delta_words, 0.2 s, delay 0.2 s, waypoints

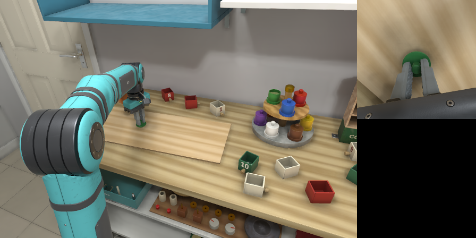R -203 611 890, 0 100 0, -65 0 -76, 15. Camera 641, -3 57 82, 100 6 0

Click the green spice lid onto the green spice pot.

R up 15 tipaway 0 close 15
